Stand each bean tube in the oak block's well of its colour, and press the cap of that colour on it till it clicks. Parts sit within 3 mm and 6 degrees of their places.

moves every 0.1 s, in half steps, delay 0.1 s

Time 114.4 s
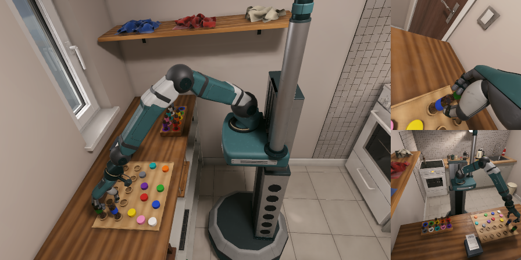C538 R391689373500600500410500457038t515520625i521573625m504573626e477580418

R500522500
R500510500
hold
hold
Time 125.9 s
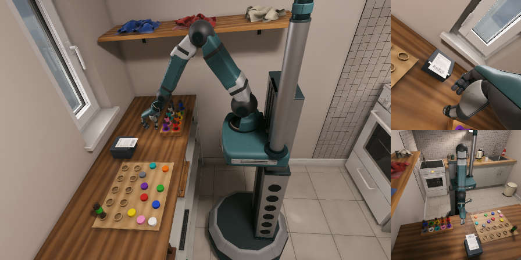C538 R418679483499600500405499530038t515520625i521574626m504574626e499557462

R456498390498476501500
R454498391498476501500
R455498393500476500500
R455498393498478501500
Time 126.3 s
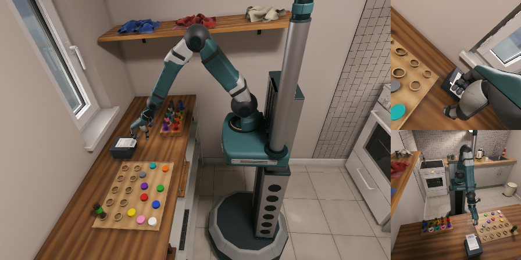C538 R409679461499600500401499512038t515520625i521574626m504574626e495559455

R457498392498478501500
R457498392500478500500
R457500392500480500500
R457498392498480501500
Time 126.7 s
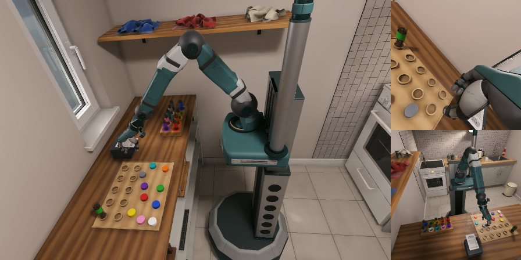C538 R399679438500600500400500495038t515520625i521574626m504574626e490562447

R457498392498482501500
R458498394498482501500
R458498394500482500500
R458498394500482500500
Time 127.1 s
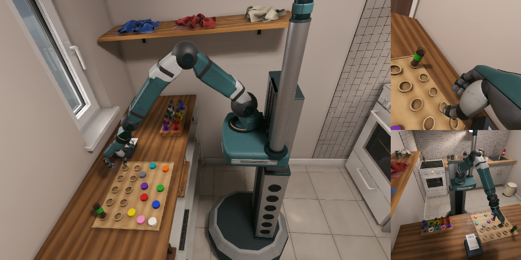C538 R390678415500600500402500481038t515520625i521574626m504574626e484567438

R460498393498484501500
R460500395498486501500
R458502396499486503500
R461508403499486503500
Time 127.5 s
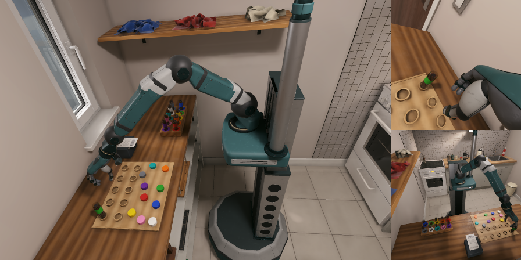C538 R381678392500600500405500469038t515520625i521574626m504574626e477576429

R468514416500488500500
R477520438500492500500
R485524463
R493520481
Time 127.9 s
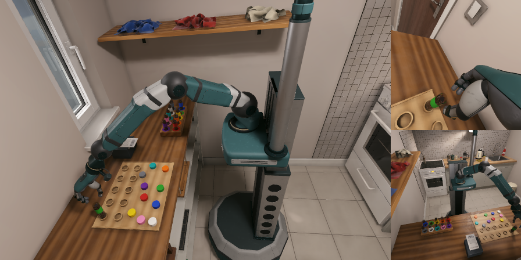C538 R374682376500600501408501462038t515520625i521574626m504574626e472587421

hold
R501502497499500503500
hold
R500500500500500500500
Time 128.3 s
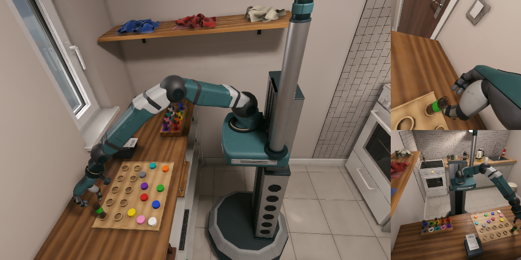C538 R374684375499600500408499462038t515520625i521574626m504574626e471589419

hold
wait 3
R499498503
hold
hold
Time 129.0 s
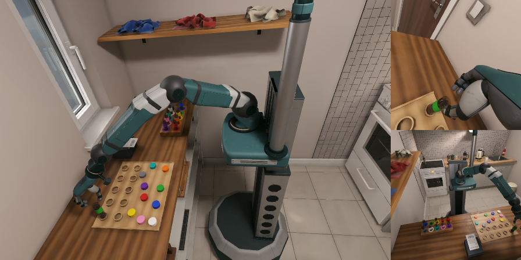C538 R373684375500600500408500462038t515520625i521574626m504574626e471589420

R500500500
hold
R500502500
R502512499
R504526499
R504534499
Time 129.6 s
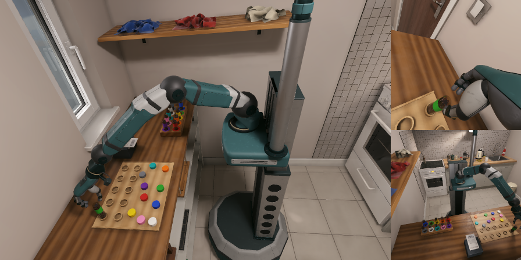C538 R374687375500600500408500462038t515520625i521574626m504574626e470591419

R502536499
R500530500
R500522500
R500510500
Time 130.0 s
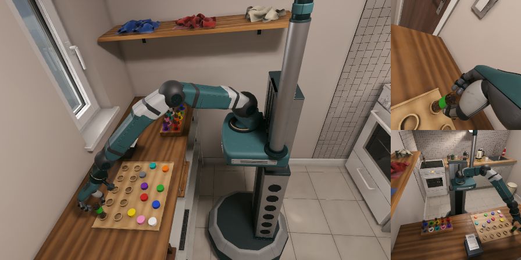C538 R374693374500600500408500462038t515520625i521574626m504574626e469594418

hold
hold
Rt501507500i500494500m500494500
hold
Ri500494500m500494500
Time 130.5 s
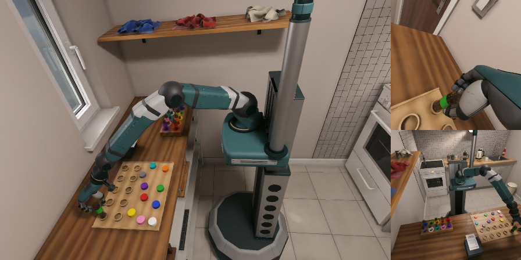C538 R374693374500600500408500462036t515521625i521572626m504572626e468594418

Rt500505500i500493500m500494500
Rt500505500i500493500m500494500
Rt499500500i500498500m500494500
Rt500505499i500496499m500499499
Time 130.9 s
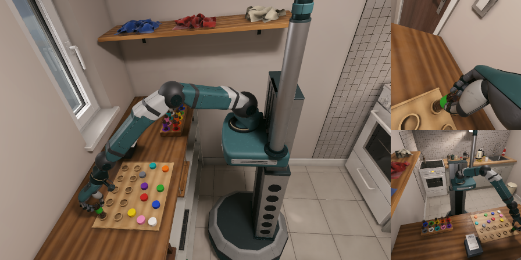C538 R374693374500600500408500462023t515527625i521565626m504565626e468594418

Rt501512496i500493497m500498498
Rt501517495i500491497m500497498
Rt501515496
Ri499490497m501495498
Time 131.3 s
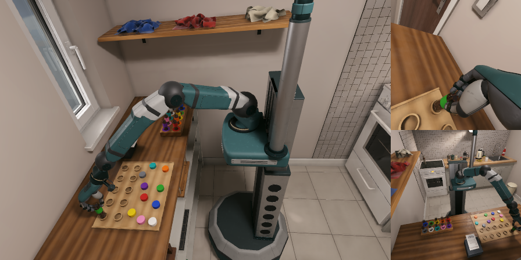C538 R374694374500600500408500462021t515528624i521564626m504565625e468594418

hold
hold
R500480500
R501460504
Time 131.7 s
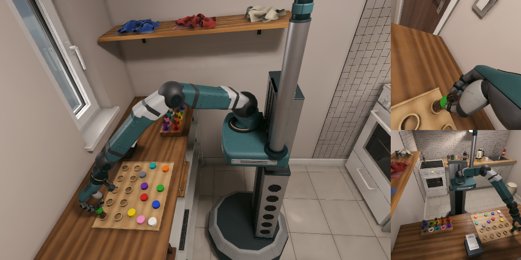C538 R374693374500600500408500462021t515528624i521564625m504565625e469594419

R507444517
R515438533500504500500
R526442559500508500500
R535454583500510500500t502515496
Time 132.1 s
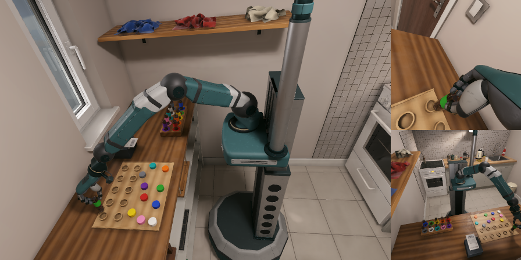C538 R375683378499600500407499463021t515528624i521564625m504565625e472586421

R540468596500512500500t502516496i499489497m500494498
R543480601501514497500t502517495
R543486603501516497500
R543486603500516500500
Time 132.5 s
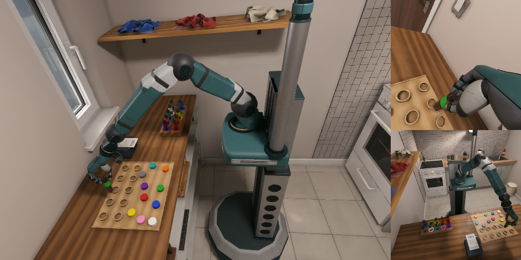C538 R384675398499600500404499471020t515529624i521564626m504564625e480572430

R543486603502516499500
R543488603501516497500
R544488605501518497500
R542488606500520500500
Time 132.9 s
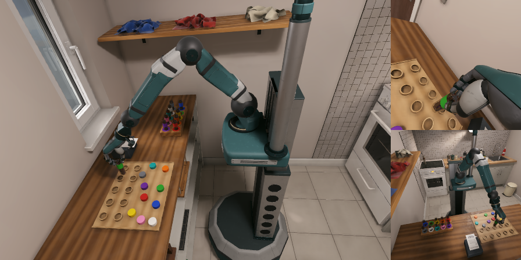C538 R394672419499600500401499483020t515529624i521564626m504564625e488563440

R542486606500520500500
R544488605502520499500
R542488606501520497500
R542488606501522497500
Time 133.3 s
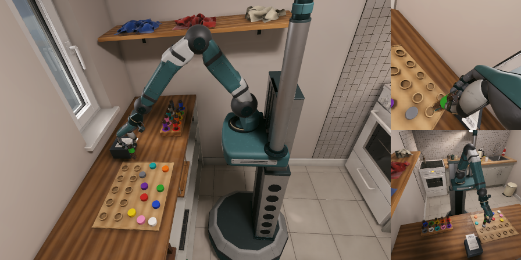C538 R403669442499600500400499499020t515529624i521564626m504564625e497557447

R544488605500522500500
R545486607500524500500
R543486608502524499500
R543486608502524499500
